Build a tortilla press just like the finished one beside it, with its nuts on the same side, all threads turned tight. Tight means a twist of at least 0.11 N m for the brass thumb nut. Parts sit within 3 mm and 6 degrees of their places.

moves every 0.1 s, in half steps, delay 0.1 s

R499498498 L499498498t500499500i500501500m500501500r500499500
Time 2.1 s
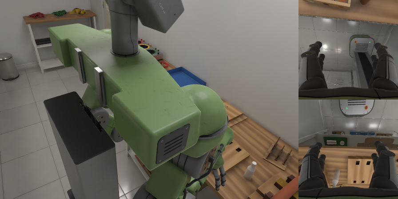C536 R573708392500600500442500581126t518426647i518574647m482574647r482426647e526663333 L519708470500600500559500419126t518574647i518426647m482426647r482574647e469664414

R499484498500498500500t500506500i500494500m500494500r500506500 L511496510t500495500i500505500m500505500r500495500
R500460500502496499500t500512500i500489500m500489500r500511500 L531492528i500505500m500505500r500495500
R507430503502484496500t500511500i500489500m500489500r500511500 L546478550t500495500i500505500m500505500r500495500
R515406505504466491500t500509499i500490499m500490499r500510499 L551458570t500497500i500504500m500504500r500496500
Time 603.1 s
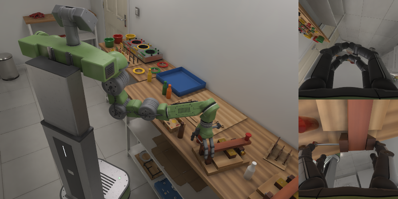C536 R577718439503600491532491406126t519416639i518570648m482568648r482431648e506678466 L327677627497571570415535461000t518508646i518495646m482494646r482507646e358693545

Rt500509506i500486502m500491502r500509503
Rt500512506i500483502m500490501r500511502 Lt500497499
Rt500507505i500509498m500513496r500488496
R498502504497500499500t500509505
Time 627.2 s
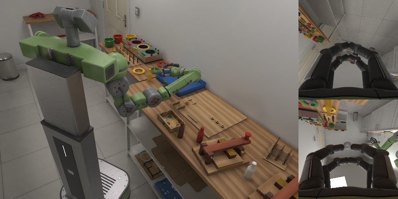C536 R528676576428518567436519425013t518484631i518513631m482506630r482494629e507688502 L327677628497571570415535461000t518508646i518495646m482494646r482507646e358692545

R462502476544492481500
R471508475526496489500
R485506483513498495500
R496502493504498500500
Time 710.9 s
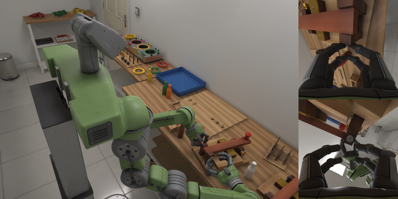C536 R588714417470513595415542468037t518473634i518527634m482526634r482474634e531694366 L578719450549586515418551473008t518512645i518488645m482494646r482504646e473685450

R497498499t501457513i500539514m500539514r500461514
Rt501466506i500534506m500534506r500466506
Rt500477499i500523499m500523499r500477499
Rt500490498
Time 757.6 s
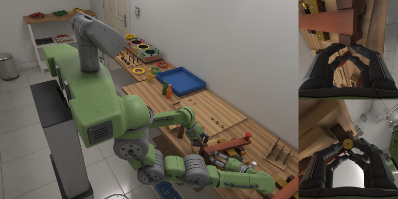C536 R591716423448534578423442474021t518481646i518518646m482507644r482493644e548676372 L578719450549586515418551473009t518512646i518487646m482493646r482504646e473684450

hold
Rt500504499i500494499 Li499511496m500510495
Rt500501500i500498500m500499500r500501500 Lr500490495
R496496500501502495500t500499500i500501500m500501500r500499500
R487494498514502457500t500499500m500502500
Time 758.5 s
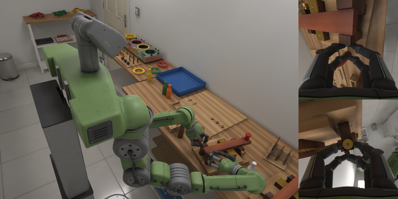C536 R588715422473543586405502469027t518478646i518521647m482510644r482490644e525695369 L578719450549586515418551473009t518512646i518487646m482493646r482504646e473684450

R478508494536500392500t500502501i500497500m500505503r500495503 Li499510496
R484506496526500422500t500505500i500495500 Li499510496
R490502499513500460500t500505500i500495500 Li499510496
R496500500505500485500t500506500i500498500
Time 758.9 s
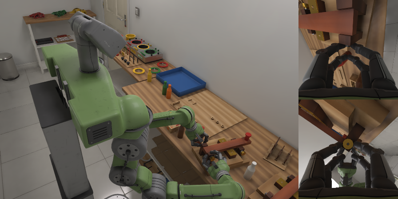C536 R585716421498533595428565476025t518480647i518520647m482516647r482484647e509705369 L578719450549586515418551473009t518512646i518487646m482493646r482504646e473684450

R500498500499500503500t500503499i500494498m500494498r500505498
R505496504486500543500t500506497i500488495m500489495r500510495
R514492508474500585500t500505497i500490496m500491496r500508496
R518492508466500607500t500508497i500491497m500493498r500507498
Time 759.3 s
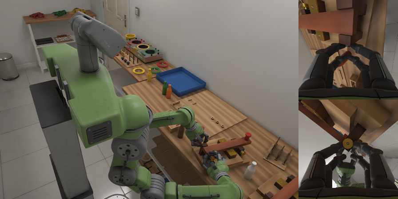C536 R586716421488538592413540472021t518481646i518517646m482507643r482492643e517701369 L578719450549586515418551473009t518512646i518487646m482493646r482504646e473684450

R521496508463500610500
R518500508463500610500i500491498
R517506506465500605500m500497499
R510506506473500576500t500503499i500495498m500499499r500501499 Lt500494497i499511496m500511495r500490495
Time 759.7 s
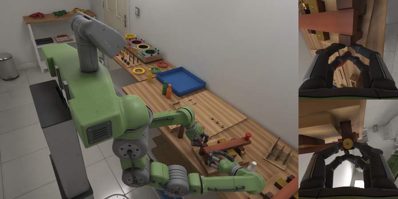C536 R590716422459539582410468470021t518482646i518518646m482506644r482493644e541683371 L578719450549586515418551473009t518512646i518487646m482493646r482504646e473684450

R501502502484500540500t500499500i500499499m500500499r500499500 Lt500493497i499512496m500512495r500489495
R490498499502500485500t500498500i500500499m500501500e480504498 L497498499i499512495m500512494r500489494
R481494495522502431500t500498500i500501500m500502500r500498500 Lt500491496i499515494m500515493r500486493
R474494492531502400500t500497500i500502500m500503500r500497500 Lt500489495i499518492m500518491r500483491
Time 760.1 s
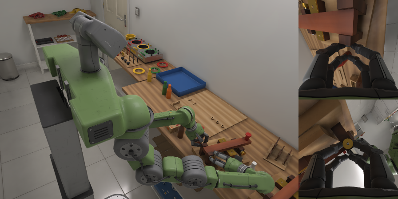C536 R590716422458540581411464471024t518480646i518520646m482507644r482492644e539683371 L578719450549586515418551473009t518512646i518487646m482493646r482504646e473683450

R473496493537500390500t500496500i500504500m500504500r500496500 Lt500490496i499515494m500515493r500486493
R475500494537498387500i500502500 Lt500494498i499510496m500510496r500491496
R477506493537500387500t501500500i500500501m500506502r500495502
R483506494529500413500t501504501i500496501m500505503r500496503
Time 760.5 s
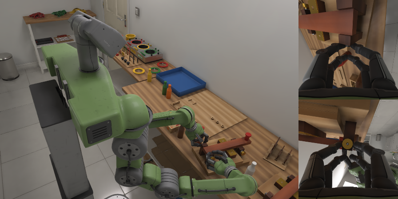C536 R586716421487540591412538471030t518476646i518522646m482511644r482488644e515701369 L578719450549586515418551473009t518512646i518487646m482493646r482504646e473683450

R489504497517500450500i500495500 Lr500490495
R496502500508500479500t500505500i500494499
R498500501502500496500t500501500i500497499m500499500r500501500
R502496503491500531500t500504498i500492497m500493497r500507497
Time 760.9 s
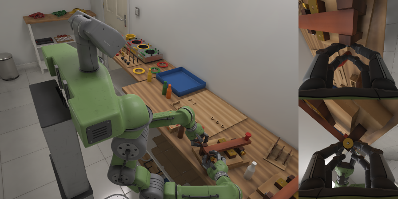C536 R585717421499531595430567477023t519480647i518519647m482515647r482485647e509704369 L578719450549586515418551473009t518512646i518487646m482493646r482504646e473683450

R510490506477500574500t500510496i500485494m500486494r500514494
R518490508467500601500t500515494i500479491m500481491r500519491
R521496508463500610500t500510497i500487496m500492497r500508497
R520500507463500610500t500506498i500493498m500500501r500500501
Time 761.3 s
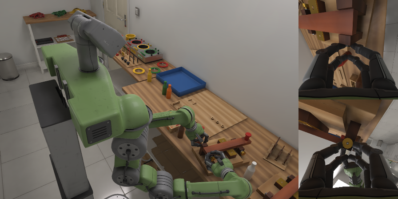C536 R588715422474541587405505469020t518481646i518517646m482506643r482494643e527694369 L578719450549586515418551473009t518512646i518487646m482493646r482504646e473683450

R517506506463500606500t500507498i500490497m500499500r500501500
R510506506470500586500t500504499i500494498
R504504502481500553500t500501500i500499500m500499499r500501499
R495500499498500504500t500499500i500500499m500500499r500500499 Lt500492497i500512495m500513494r500488494
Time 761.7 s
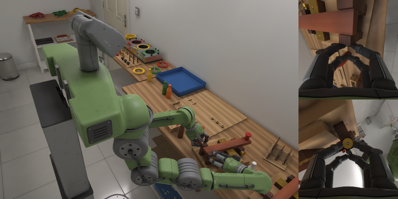C536 R591716423449534579421444474021t518481646i518518647m482507644r482493644e547677372 L578719450549586515418551473009t518512646i518487646m482493646r482504646e473683450

R484496496517500446500t500498499i500501499m500501499r500499499 Lt500490496i500515494m500515493r500485493
R475494494528502406500t500498500i500501500m500502500r500498500 Lt500488494i500518492m500519490r500482490
R473494493535502391500t500497500i500502500m500503500r500497500 Lm500518491r500483491
R474498492537500387500t500497500i500503500m500503500r500497500 Lt500494497i500510496m500511495r500490495
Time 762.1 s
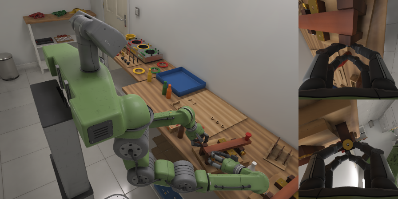C536 R589716422468543584405488470025t518479646i518520646m482508643r482492643e528693370 L578719450549586515418551473009t518512646i518487646m482493646r482504646e473684450

R475504494537498387500i500502500
R479506496532500402500t501504500i500496500m500506503r500494503 Lm500510495
R486504497522500436500t501504501m500505504 Lr500490495
R493502500512500470500t500504500r500496503
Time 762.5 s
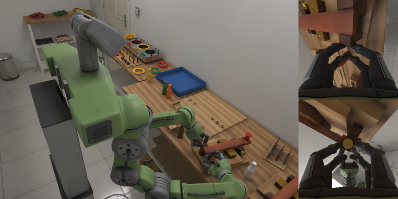C536 R585716421497534594425561475026t518479646i518520646m482513645r482487645e510705369 L578719450549586515418551473009t518512646i518487646m482493646r482504646e473683450

R497500499505500492500t500505500i500501500
R501498502495500519500t500504499i500494498m500495498r500504499
R508492505480500561500t500508497i500486495m500487495r500512495
R514490508469500596500t500513494i500479492m500481491r500519492
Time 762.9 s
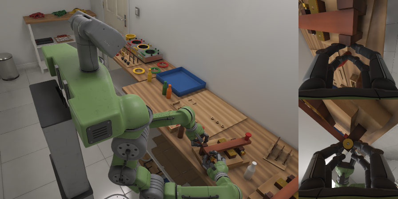C536 R585716421496534594423559475022t518481647i518519646m482513646r482486646e514703369 L578719450549586515418551473009t518512646i518487646m482493646r482504646e473683450

R521492508463500610500t500514494r500515493
R521498508462500611500t500515494m500489495r500511495
R518502508464500608500t500512496i500484494m500493497r500507497
R515506505469500596500t501513496i500482494m500492497r500508497
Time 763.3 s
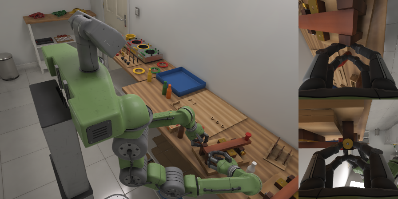C536 R589716422464541584407480470020t518482646i518518646m482505643r482494643e538686371 L578719450549586515418551473009t518512646i518487646m482493646r482504646e473683450

R507504503477500563500
R498502501488500530500t501508497i500488496m500497499r500503499
Rt500506498i500490497m500500501r500500501 Lt500493498i500511496m500512495r500489495
Rm500499500r500501500 Lt500491496i500514494m500514493r500487493
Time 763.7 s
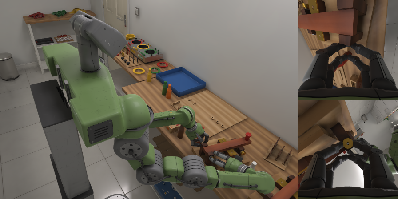C536 R591716423448534578423441474021t518482646i518518647m482506644r482493644e548677372 L578719450549586515418551473009t518512646i518487646m482493646r482504646e473684450

Rt500509497i500488496m500497499r500503499 Lt500494498i500510496m500510495r500490495
Rt500510496i500486495m500494497r500506497
Rt500508498i500489497m500496498r500504498 Lt500492497i500513495m500513494r500488494
R495500503t500502499i500497499m500499499r500501499 Lt500490496i500516493m500516492r500485492
R492500502501502490500t500499500i500501500m500501500r500499500 Lt500489496m500517492r500484492
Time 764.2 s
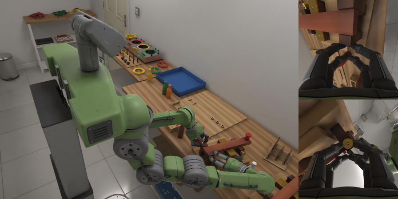C536 R591716423448534578423442475021t518482647i518518647m482506644r482493644e548677372 L578719450549586515418551473009t518512646i518487646m482493646r482504646e473683450

R487496498515500454500t500498500i500501500m500502501r500498501e445540493 Li500517493
R481492495527500416500t500497500i500501500m500503501r500497501
R477492493534500396500t500497500i500502499m500503500r500497500 Lt500489495
R474496492536500392500t500495500i500505500m500509501r500491501 Li500516493
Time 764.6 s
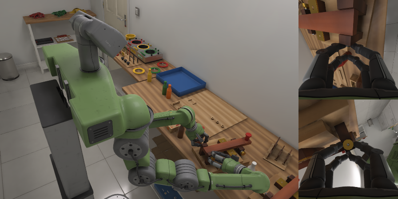C536 R589716422465542584406481470026t518479647i518520647m482508645r482491645e530690370 L578719450549586515418551473009t518512646i518487646m482493646r482504646e473684450

R475502494537498390500t500497500i500504500m500512501r500489501
R478506494536498392500t501503500i500497500m500505502r500496502
R485506495526500422500i500495500
R492504498515500459500t500505500i500495500
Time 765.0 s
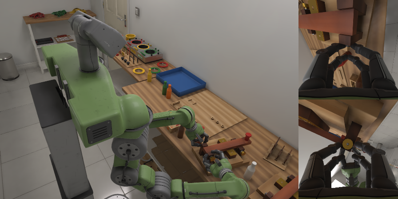C536 R585717421496535594423559475028t518478647i518522647m482518646r482483646e510704369 L578719450549586515418551473009t518512646i518487646m482493646r482504646e473683450

R496500500505500485500t500505500i500495500
R498498501499500503500t500503499i500494498m500495498r500504498
R505494504486500543500t500513495i500480492m500481492r500519492
R512490509472500586500t500522489i500467482m500469483r500531483
